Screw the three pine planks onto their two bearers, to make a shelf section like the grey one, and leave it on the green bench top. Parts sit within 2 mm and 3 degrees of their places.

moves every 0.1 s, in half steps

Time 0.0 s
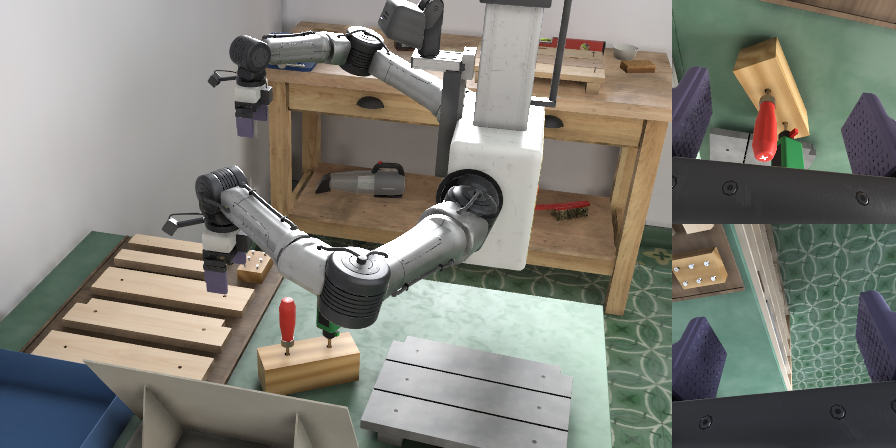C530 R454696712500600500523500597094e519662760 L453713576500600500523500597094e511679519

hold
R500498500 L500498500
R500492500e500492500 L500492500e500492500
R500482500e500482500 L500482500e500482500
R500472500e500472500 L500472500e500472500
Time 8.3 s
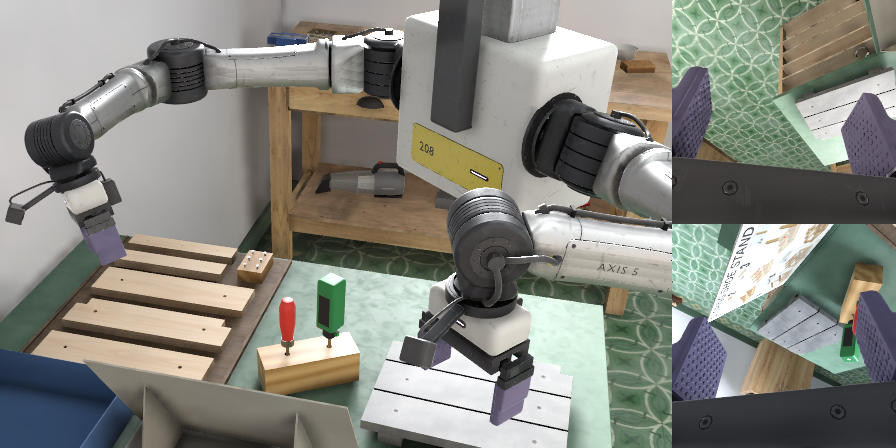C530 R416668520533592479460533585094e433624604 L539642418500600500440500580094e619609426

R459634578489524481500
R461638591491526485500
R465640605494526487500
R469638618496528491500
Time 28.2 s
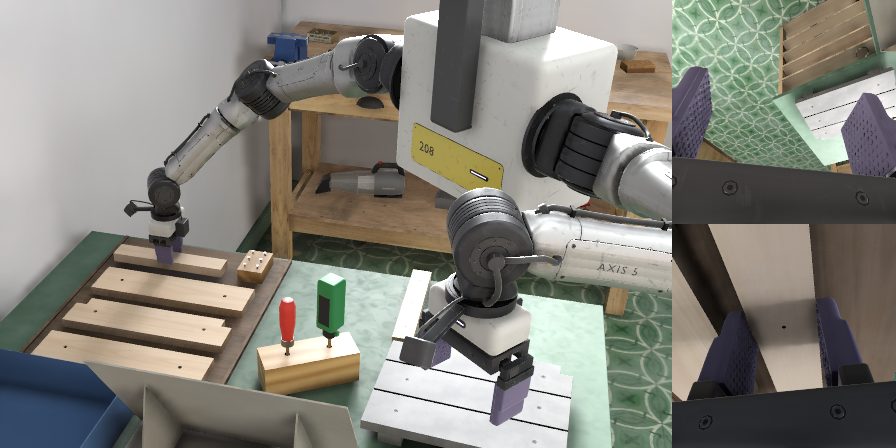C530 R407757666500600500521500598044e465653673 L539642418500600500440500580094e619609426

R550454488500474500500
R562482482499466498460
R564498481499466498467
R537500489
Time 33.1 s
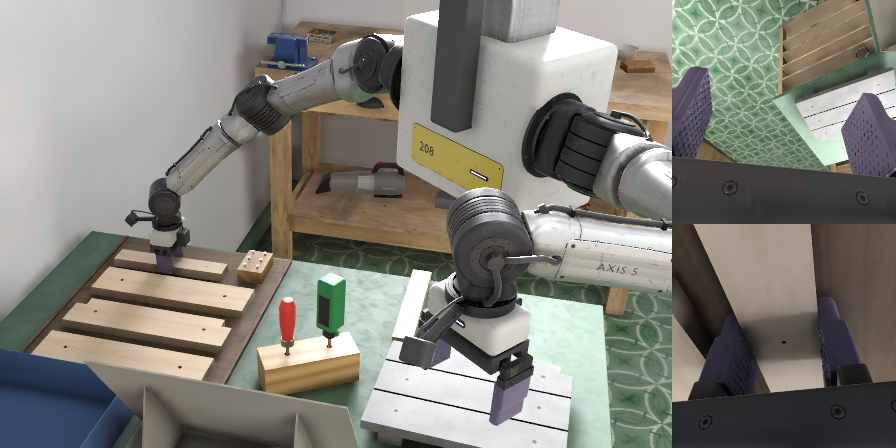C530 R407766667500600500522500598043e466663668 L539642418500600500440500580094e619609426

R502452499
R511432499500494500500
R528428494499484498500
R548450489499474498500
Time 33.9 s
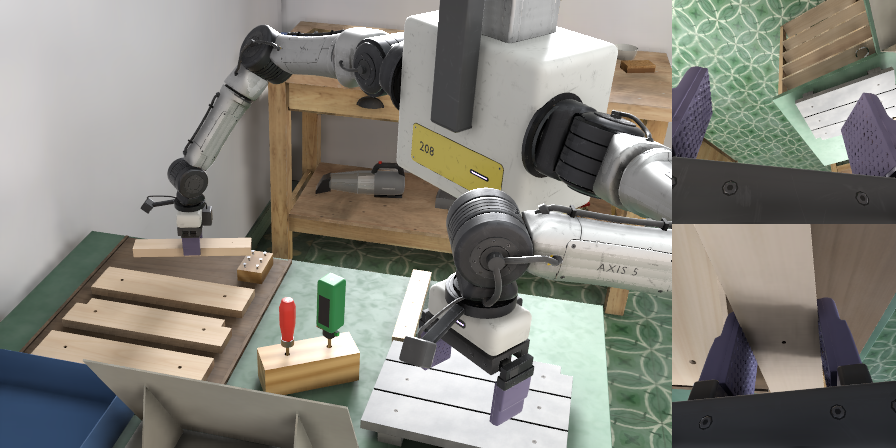C530 R423751662500600500490500600043e467638681 L539642418500600500440500580094e619609426

R567498482500464500500
R567498482500464500500
R567500482499464498500
R565500483499464498500
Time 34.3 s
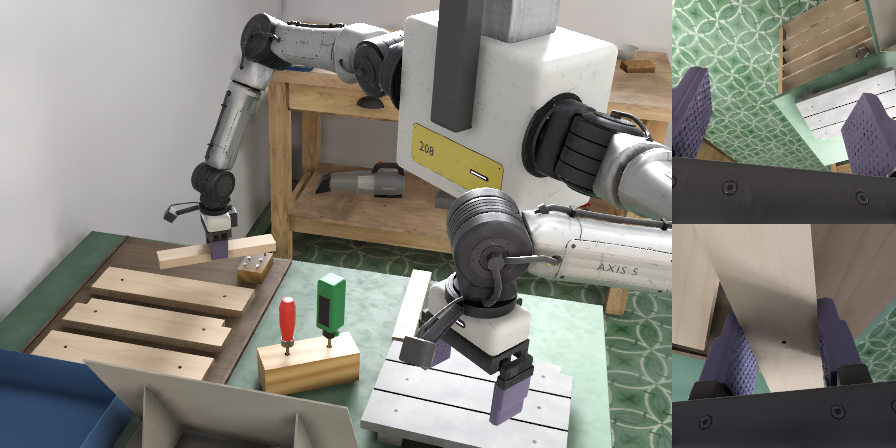C530 R438751658500600500464500593043e468633683 L539642418500600500440500580094e619609426

R567500482500464500500
R567500482500464500500
R567500482500462500500
R565498483500462500500
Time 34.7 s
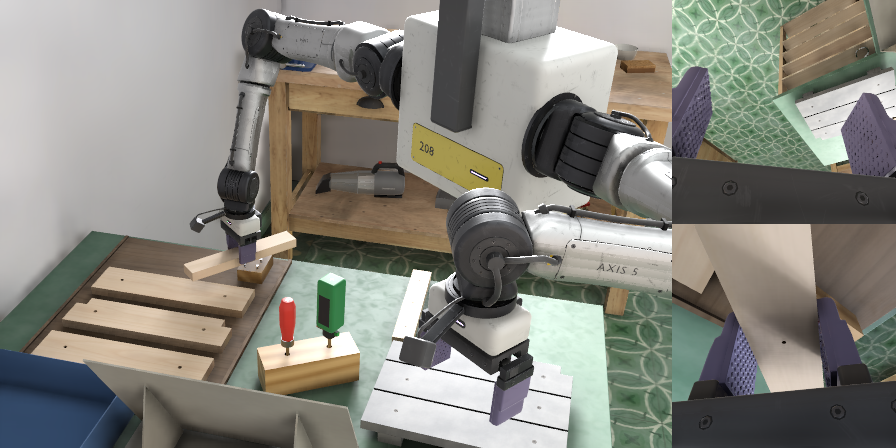C530 R452751654500600500439500580043e468630684 L539642418500600500440500580094e619609426

R567498482500464500500
R567500482500464500500
R567500482499464498500
R565500483499464498500
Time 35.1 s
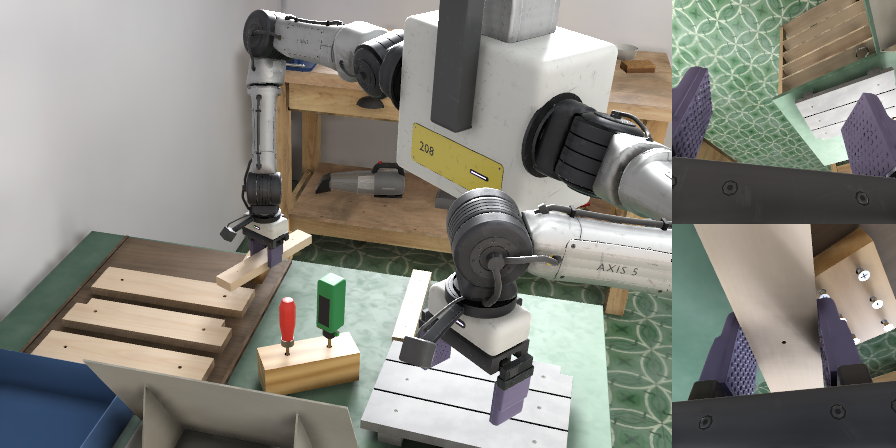C530 R467751650500600500420500560043e469630684 L539642418500600500440500580094e619609426

R566500485500464500500
R567500482500464500500
R565504483500466500500
R555520485500470500500
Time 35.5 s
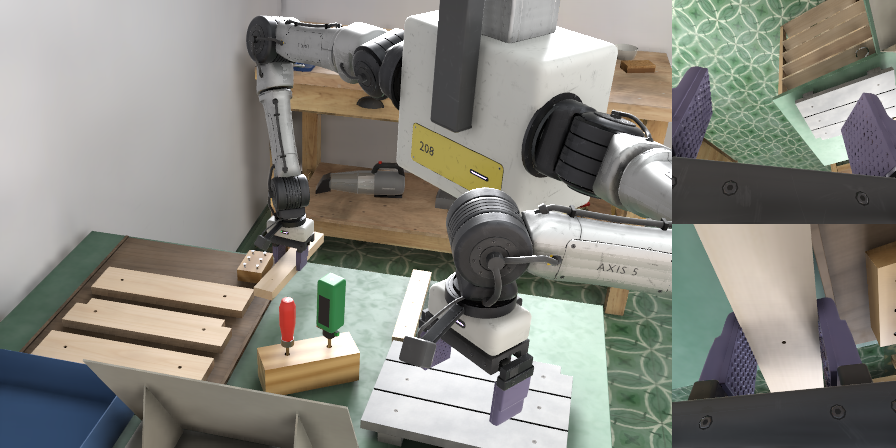C530 R481751647500600500407500536043e471633685 L539642418500600500440500580094e619609426

R545538488500476500500
R527550492500486500500
R512552497500494500500
R502544499
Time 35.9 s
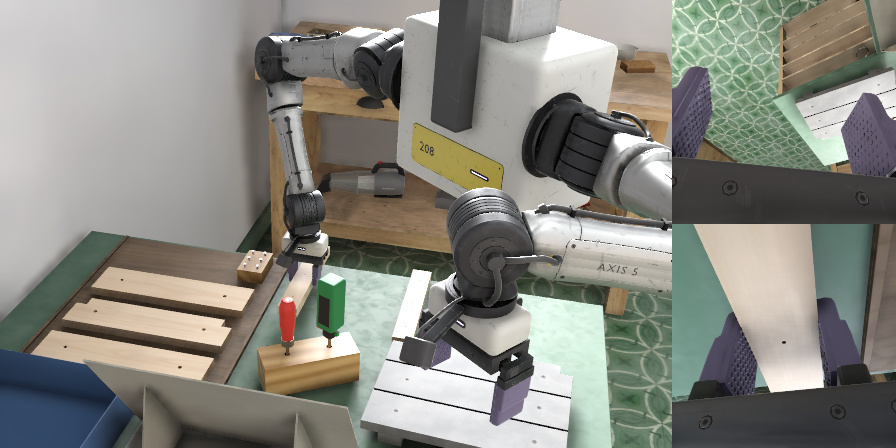C530 R488761645500600499403500525043e474645685 L539642418500600500440500580094e619609426

R500536500
R499522503
R498508501
R498500501
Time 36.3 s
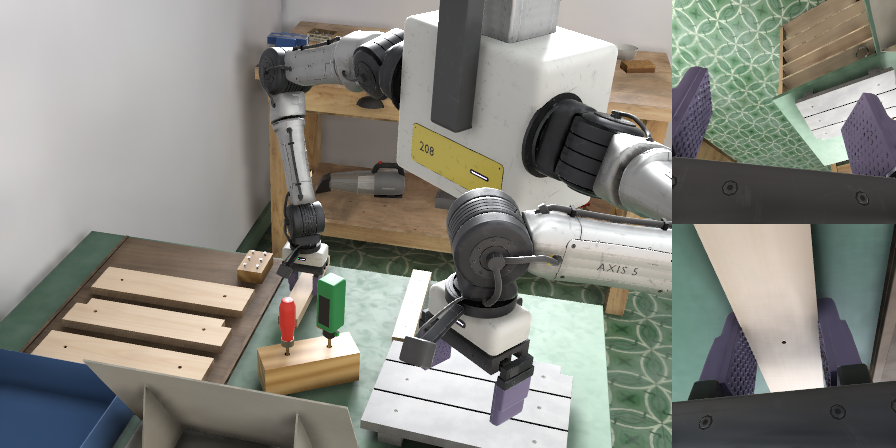C530 R488766645500600500403500525043e476649684 L539642418500600500440500580094e619609426

hold
hold
R500500500
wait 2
R500502500
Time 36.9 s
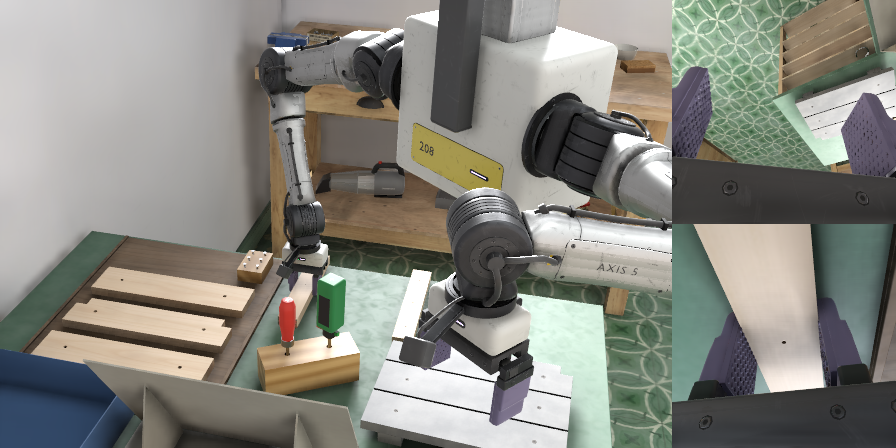C530 R488767645500600499403500525043e476649684 L539642418500600500440500580094e619609426

R501504502
R500506500
R500504500e495504494
hold
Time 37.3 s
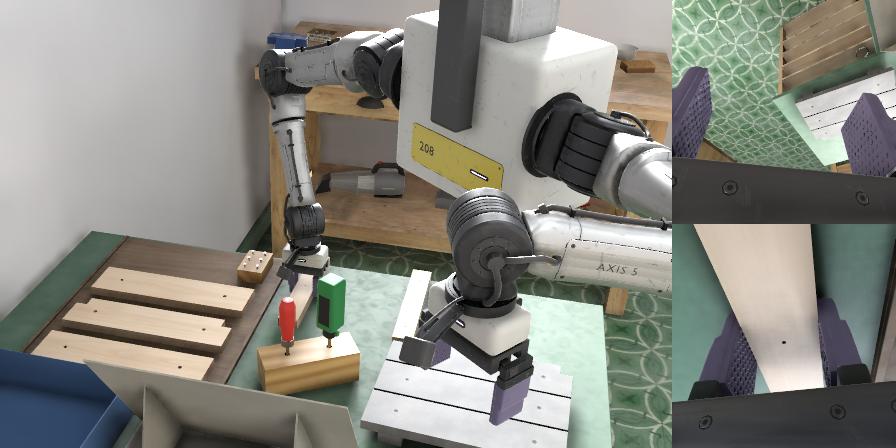C530 R488767645500600500403500525043e476650684 L539642418500600500440500580094e619609426

hold
hold
R500502500500498500527
hold
hold
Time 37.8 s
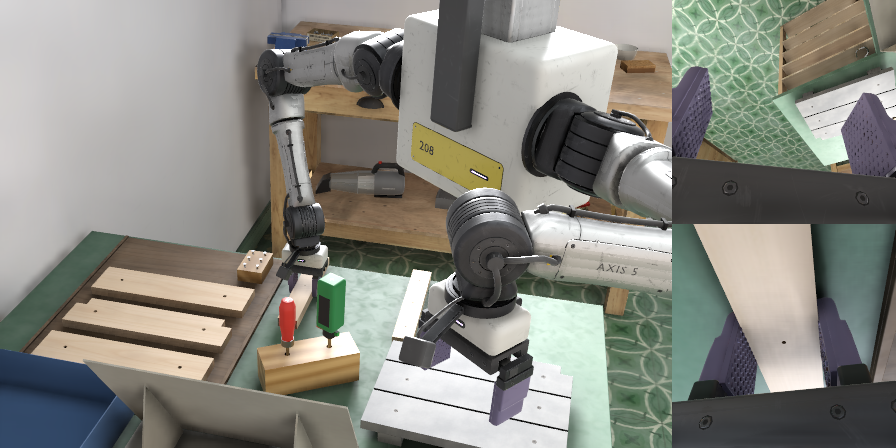C530 R487767645500600500403500524043e476650683 L539642418500600500440500580094e619609426

R503500501500500500500
hold
R500500500
hold
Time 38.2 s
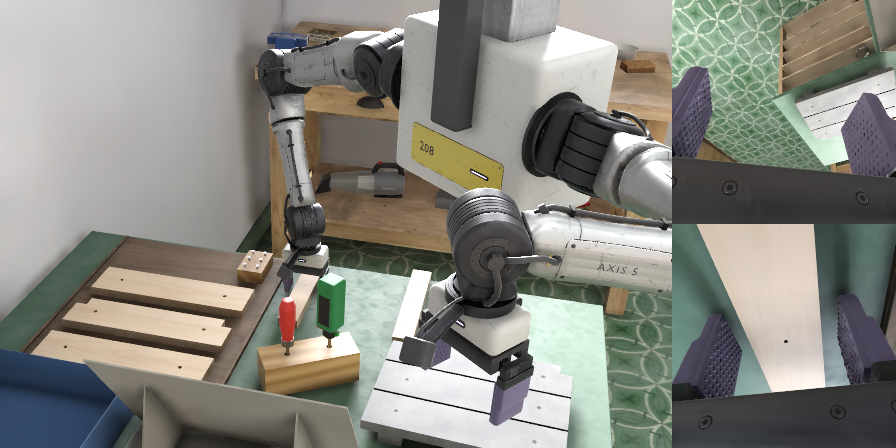C530 R488768645500600500403500524070e476650683 L539642418500600500440500580094e619609426

hold
hold
hold
R500476500
R500450500500500500524
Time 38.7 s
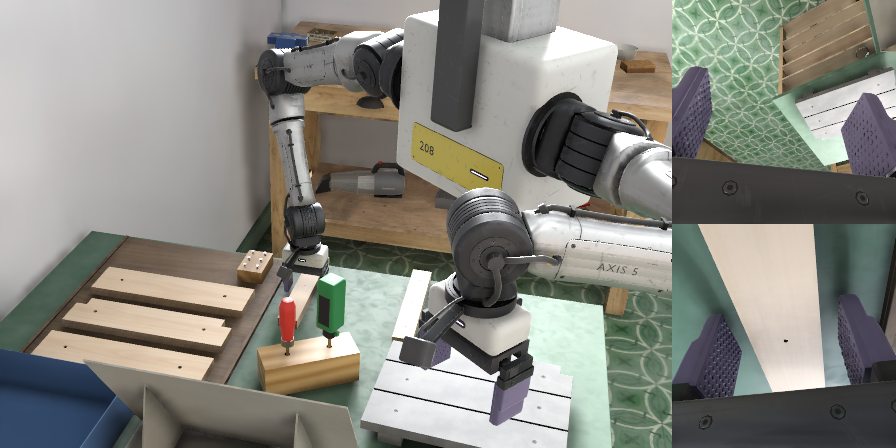C530 R488766645500600500403500524070e475649684 L539642418500600500440500580094e619609426

R493426499500502500500
R484416490500508500500
R462434471500518500500
R440460455500530500500
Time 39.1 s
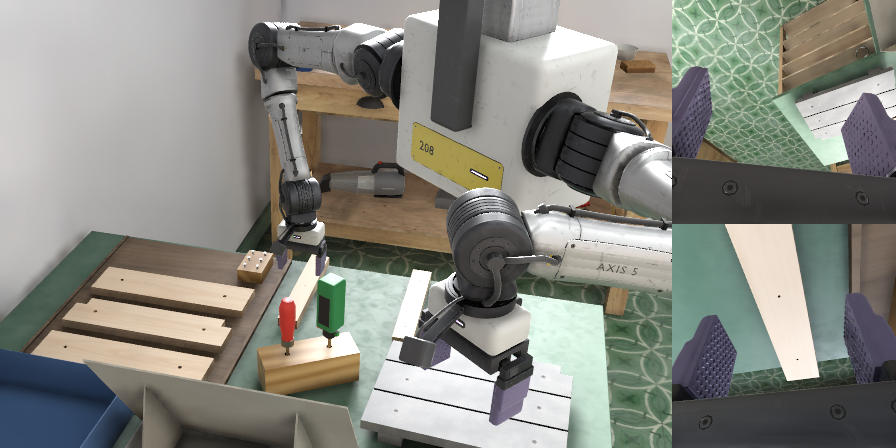C530 R484750643500600500405500531082e471635685 L539642419500600500440500580094e619609426

R428480445500536500500
R426490444500536500500
R426494444500536500500
R427492442500536500500
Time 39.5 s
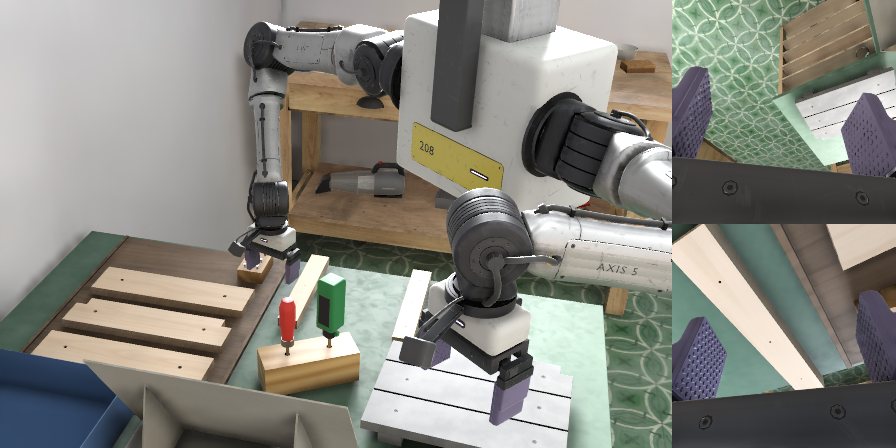C530 R470747632500600500415500552094e469638682 L539642418500600500440500580094e619609426

R426492444500538500500
R426494444500538500500
R426494444500536500500
R427494443498536501500
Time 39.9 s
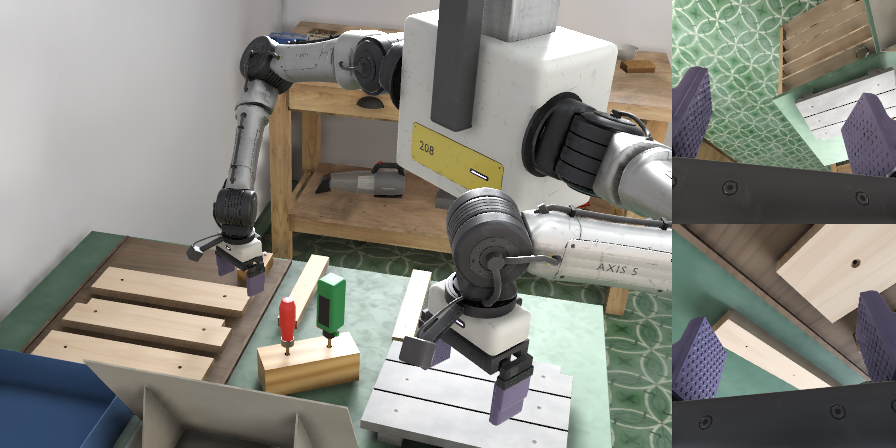C530 R452746619501600500435500576094e467646678 L539642418500600500440500580094e619609426

R426494444498536501500
R426494444500536500500
R426492444501536502500
R428492445501536502500
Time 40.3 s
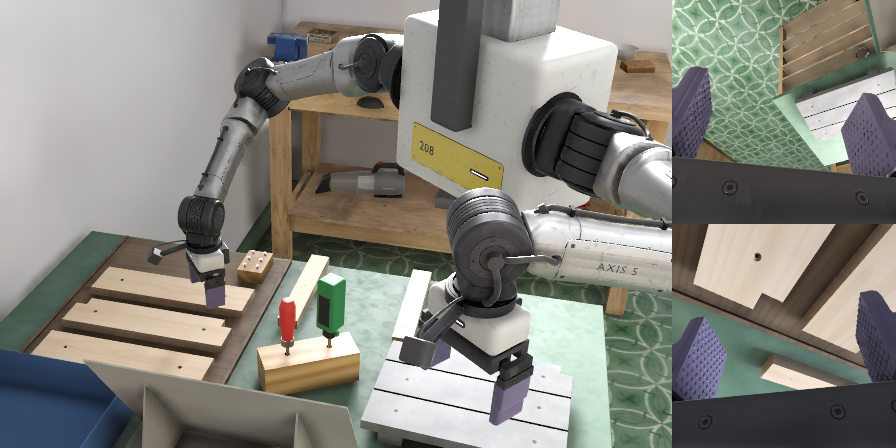C530 R436744607500600500458500591094e464656671 L539642418500600500440500580094e619609426

R426494446500536500500
R426494444500538500500
R426492444500538500500
R428494445500536500500
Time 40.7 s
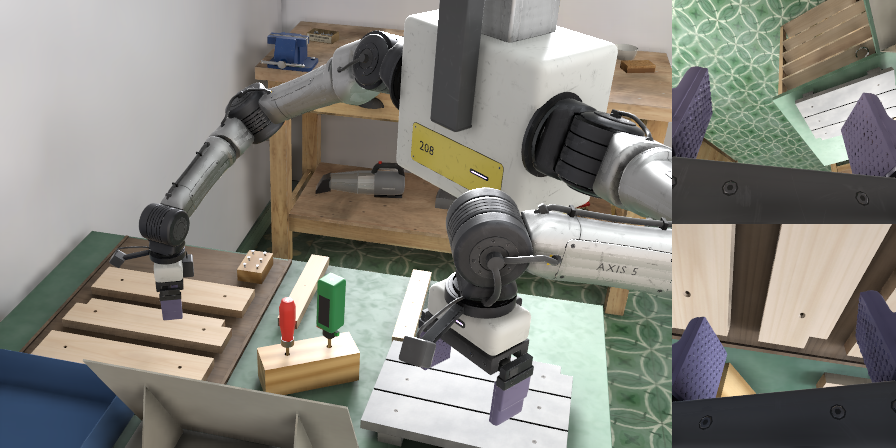C530 R420743595501600500485500599094e460666658 L539642418500600500440500580094e619609426

R426494444501536502500
R426494444501536502500e472522425
R428494445501536502500
R433498452501532502500
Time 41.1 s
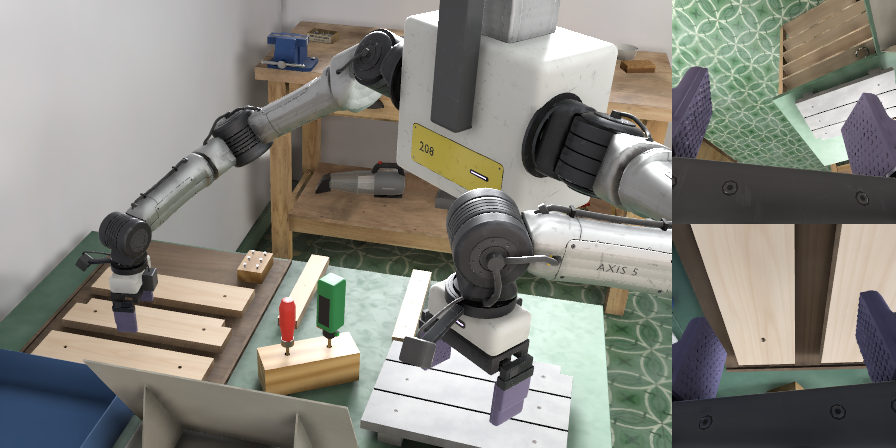C530 R404741583501600500513500599094e455672642 L539642418500600500440500580094e619609426

R455514466498522501500
R479526483500510500500
R494522496501504502500
R497512499
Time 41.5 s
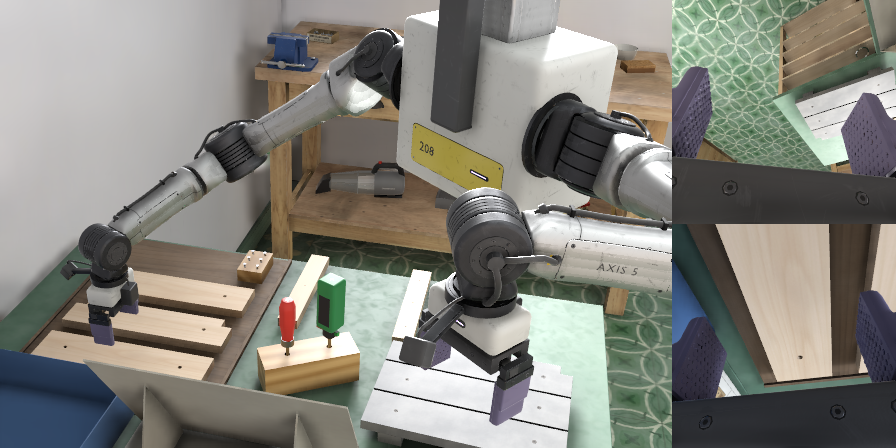C530 R398745578500600500524500597094e453674632 L539642418500600500440500580094e619609426

hold
hold
hold
R500524500
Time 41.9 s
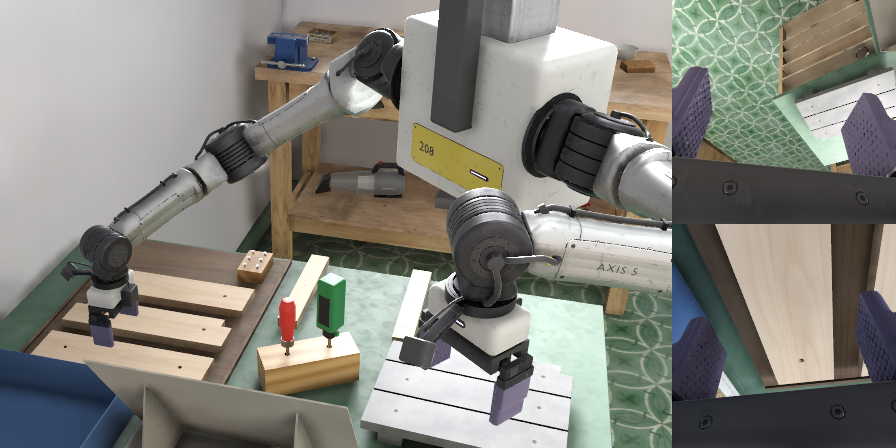C530 R397746578500600500524500597094e453675632 L539642418500600500440500580094e619609426

R500548500
R502562499
R502560499
R500552500
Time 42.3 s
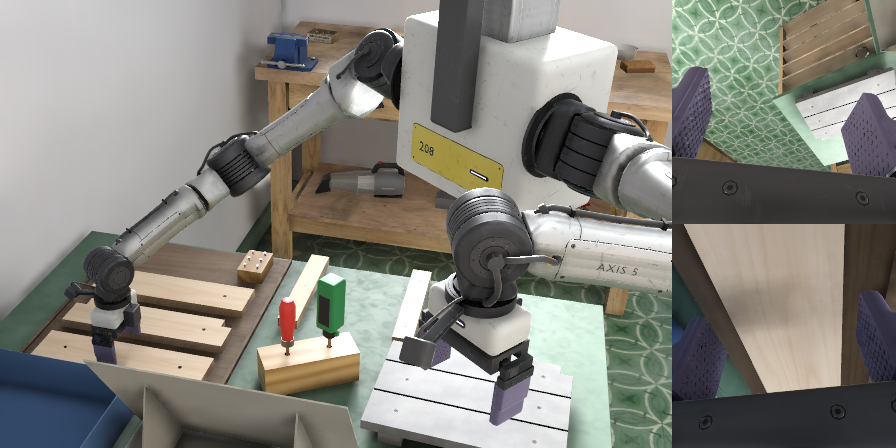C530 R397759578500600500524500597094e455679626 L539642418500600500440500580094e619609426

R500542500
R500534500
R500530500
R500518500
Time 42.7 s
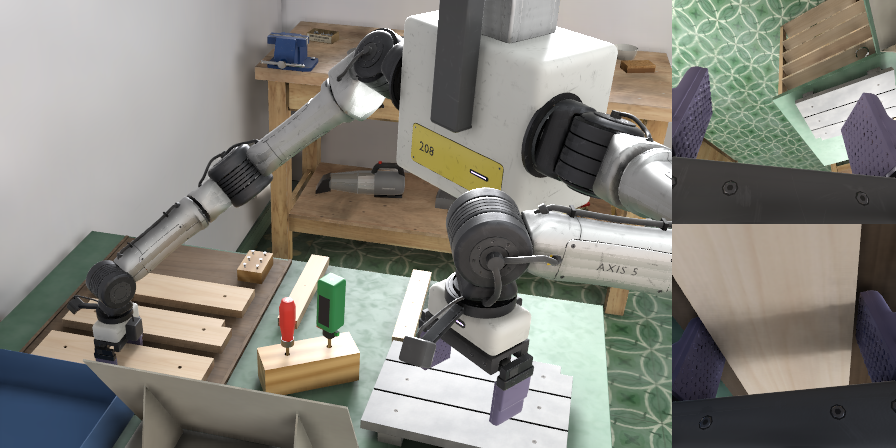C530 R398766578500600500524500597094e456682620 L539642418500600500440500580094e619609426

hold
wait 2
R500500500500500500460
R500500500500500500460
R500500500500500500460
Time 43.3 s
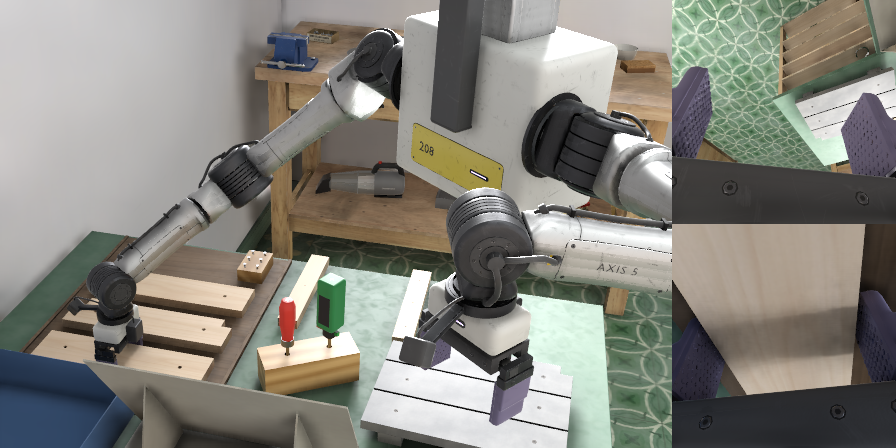C530 R398766578500600500524500597093e456682620 L539642418500600500440500580094e619609426

hold
R500500500500500500460
R500500500500500500490
R500500500500500500490
R500500500500500500490
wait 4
R500476500
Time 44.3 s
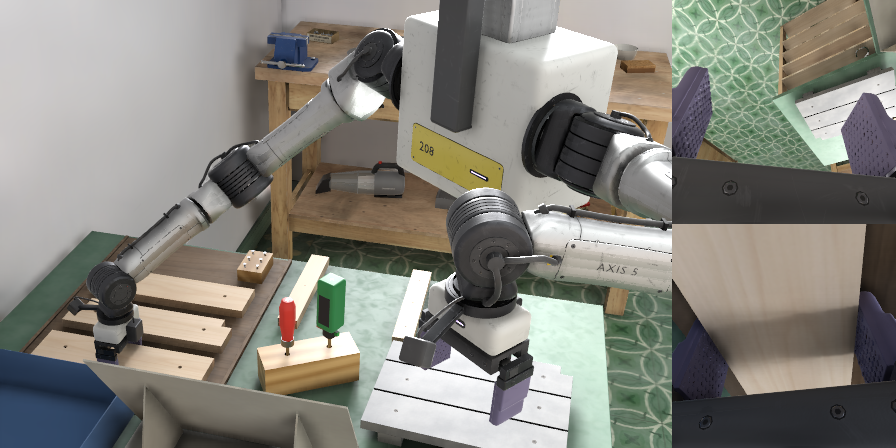C530 R398766578500600500524500597087e456682620 L539642418500600500440500580094e619609426

R501450502
R504428509
R517422518e492470572
R542440538e504470589
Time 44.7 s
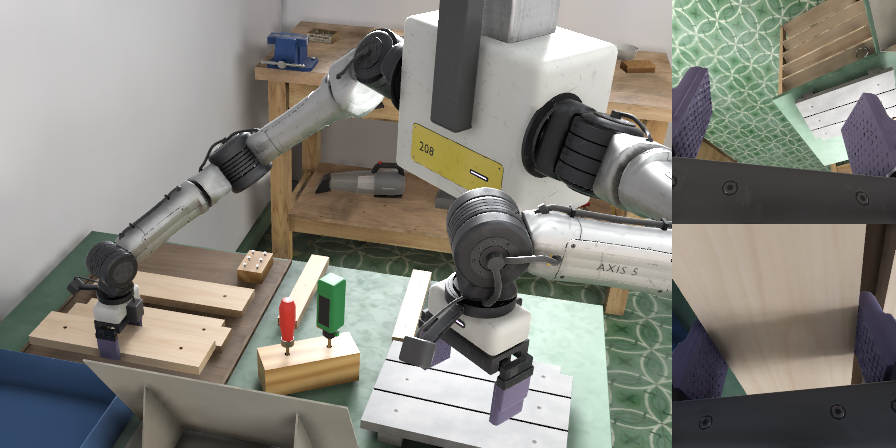C530 R399753579499600500524500597087e455677632 L539642418500600500440500580094e619609426

R564466556e518474600
R580488567
R583496570
R580498569
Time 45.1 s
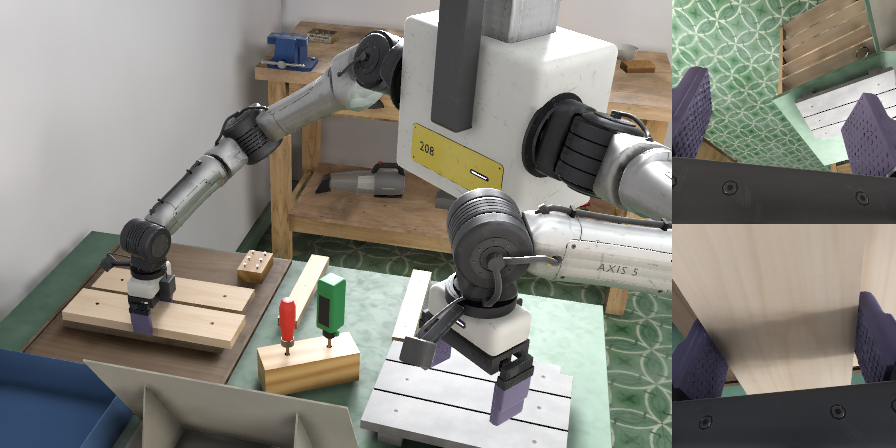C530 R415749592499600500524500597087e461672653 L539642418500600500440500580094e619609426

R580500569
R584500567
R589500563
R590500555
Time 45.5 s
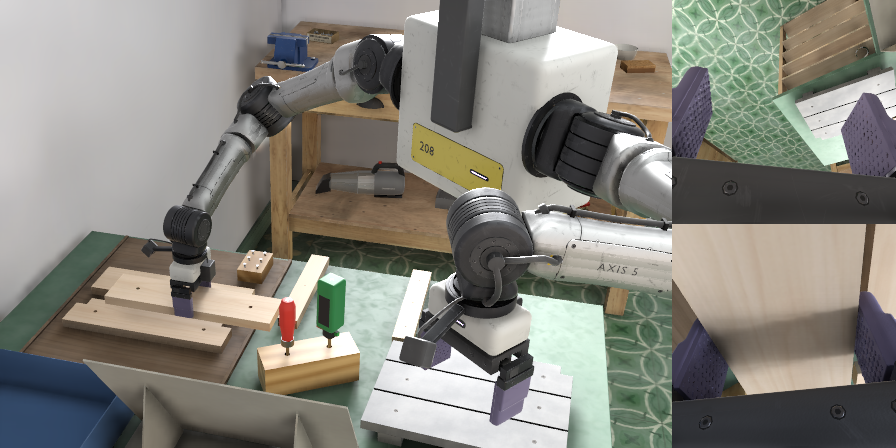C530 R433749607499600500524500597087e467663669 L539642418500600500440500580094e619609426

R593498547
R598498540
R601500532
R602500525
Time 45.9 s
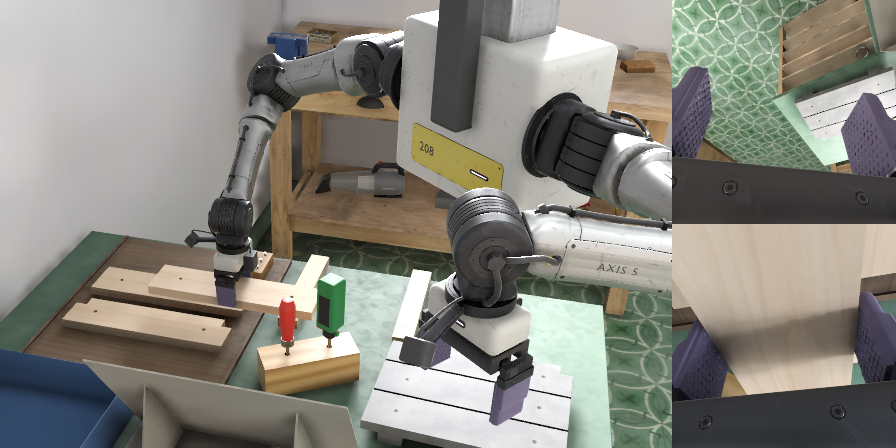C530 R454749616499600500524500597087e471653679 L539642418500600500440500580094e619609426

R605498517
R605498508e513492514
R605500502
R604498496
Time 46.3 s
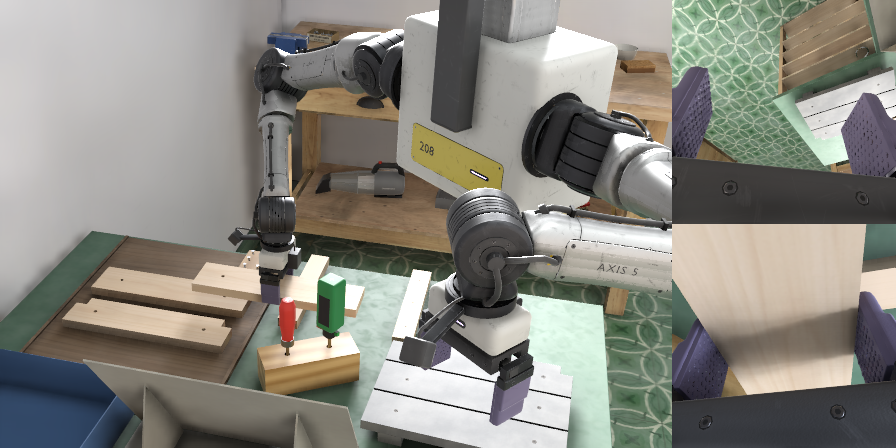C530 R477749618499600500524500597087e475652682 L539642418500600500440500580094e619609426

R607498492501502497500
R607498492
R605500493
R598508492
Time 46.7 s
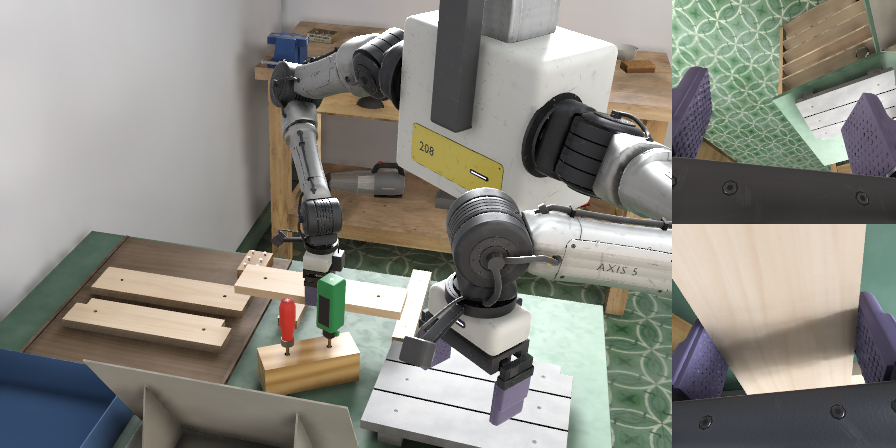C530 R500749616500600500524500597087e483659684 L539642418500600500440500580094e619609426

R585518494
R555532494
R523544498
R504544500
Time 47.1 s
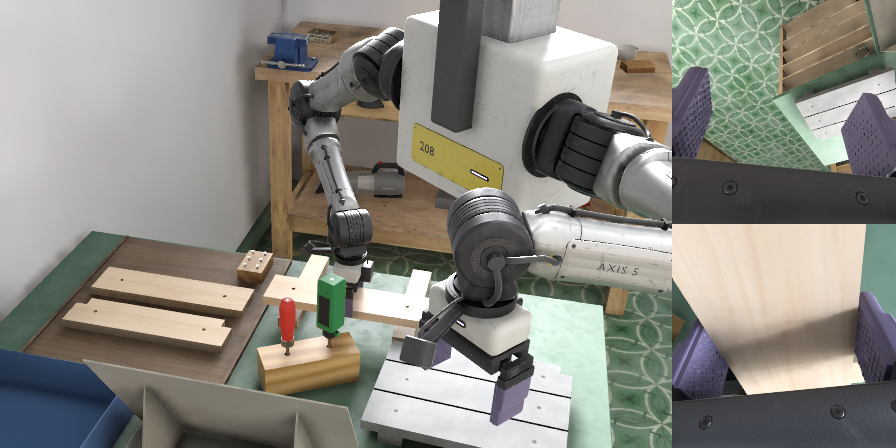C530 R512756615500600500524500597087e492669683 L539642418500600500440500580094e619609426

R500536500
R498520501
R498508501
hold
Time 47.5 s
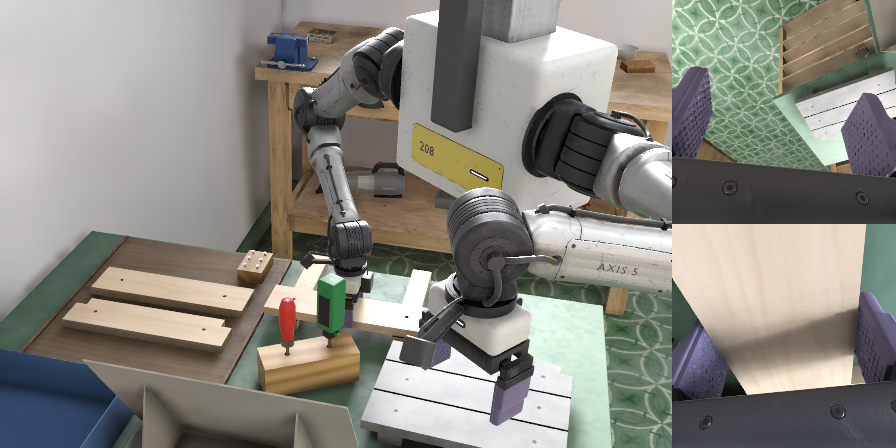C530 R512761615500600500524500597087e494671682 L539642418500600500440500580094e619609426

hold
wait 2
R500500500
R500504500
R500506500
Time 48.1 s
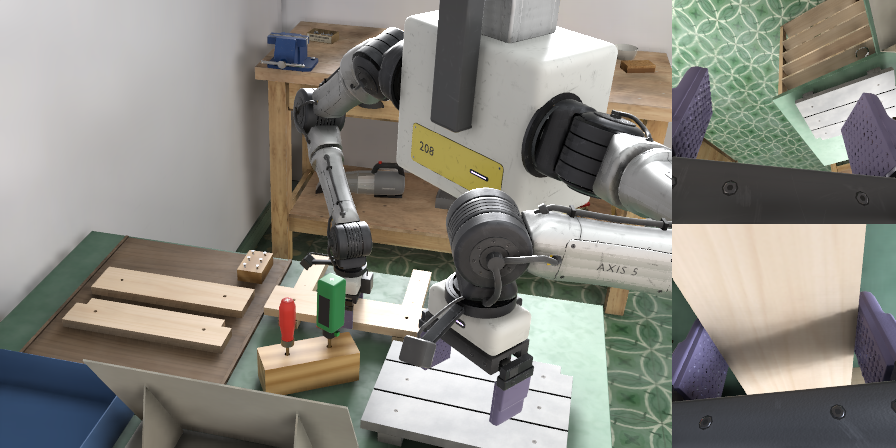C530 R512762615500600500524500597087e494672682 L539642418500600500440500580094e619609426

hold
hold
R501502502500500500510
hold
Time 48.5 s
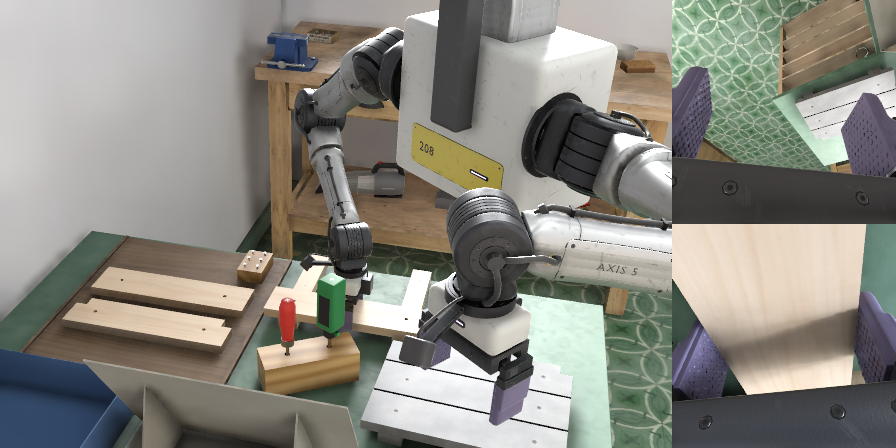C530 R512762615500600500524500597087e495672682 L539642418500600500440500580094e619609426

hold
R500500500
hold
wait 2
R500476500e484486503
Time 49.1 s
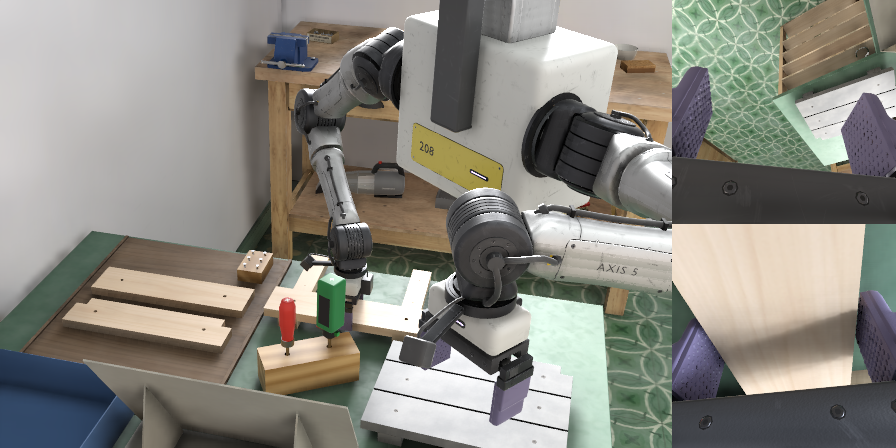C530 R512762615500600500524500597094e495672682 L539642418500600500440500580094e619609426

R495450503
R472436506
R447436514
R421454519
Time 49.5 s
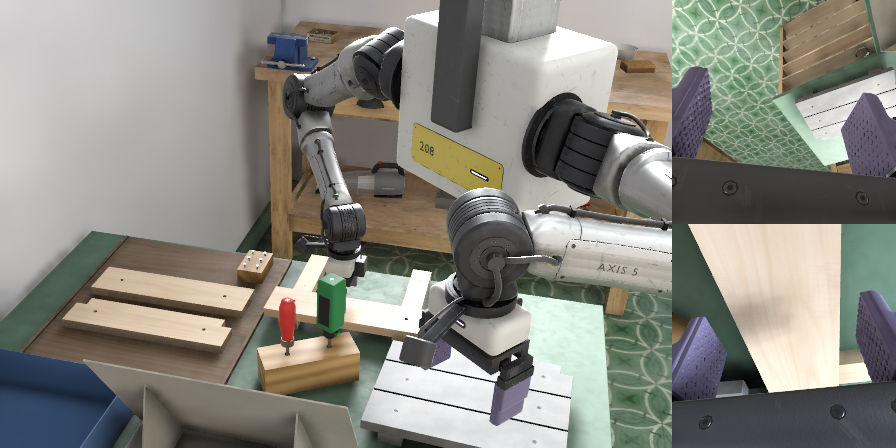C530 R507750617500600500524500597094e487662684 L539642418500600500440500580094e619609426

R400478522
R395492525
R395492525
R395490525
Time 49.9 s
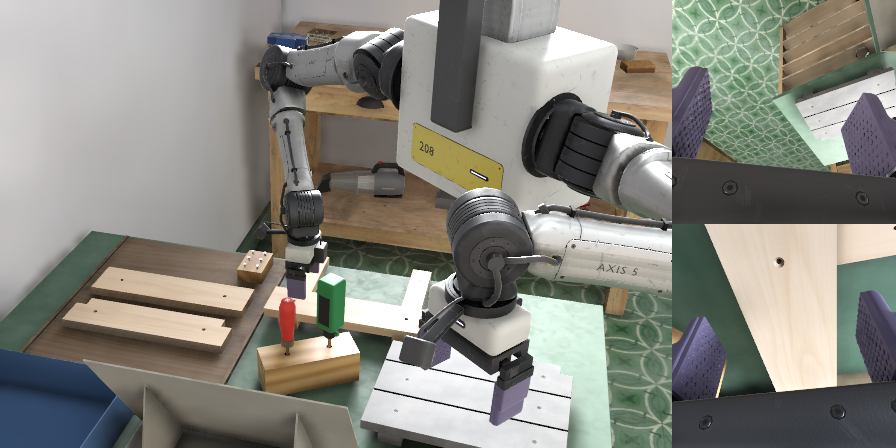C530 R485747622500600500524500597094e476648684 L539642418500600500440500580094e619609426

R395492525
R395492525
R395492525
R393490526
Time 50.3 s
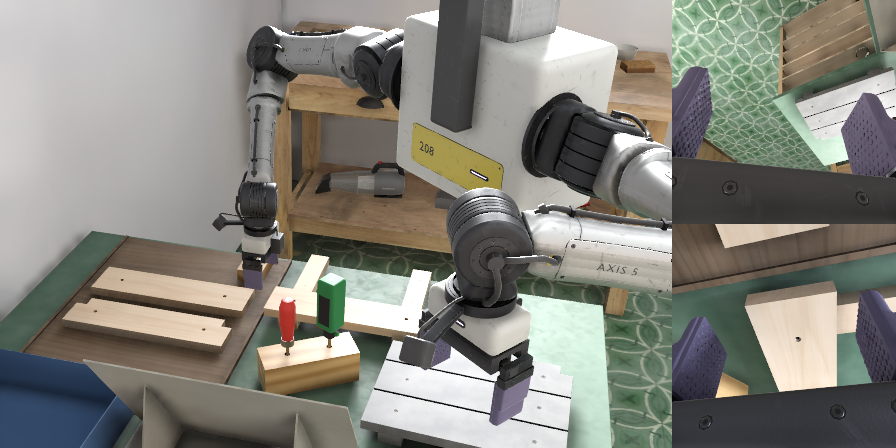C530 R462745627500600500524500597094e470639683 L539642418500600500440500580094e619609426

R395492527
R395492527
R395492525
R395492525
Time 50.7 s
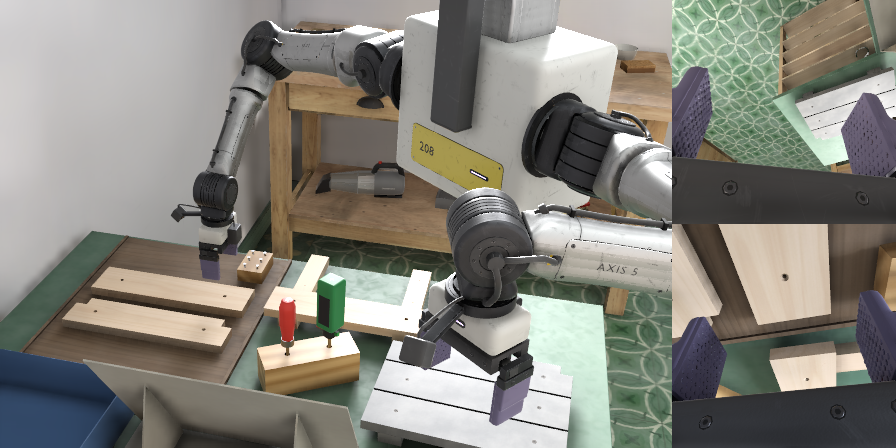C530 R442743632500600500524500597094e468638682 L539642418500600500440500580094e619609426

R396492524
R399492525
R407498523
R437512516
